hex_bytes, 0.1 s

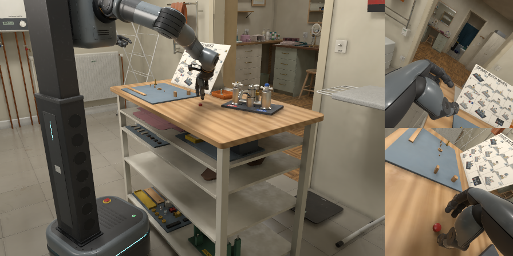R 39 383 1562, -1 100 -2, -18 2 98, 47, tips 16 15 123, 26 79 125, 6 79 124, -13 40 67. L -421 179 2136, 82 38 -42, -46 0 -89, 19, tips 17 -22 124, 26 -71 125, 6 -44 75, -13 -40 67. Base. Camera 1288, 0 34 94, 100 1 0

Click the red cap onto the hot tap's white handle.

80080483980080080081A800800800800800800800800800800800800800800800800800800CCD800800800800800800800800800800800800800800800
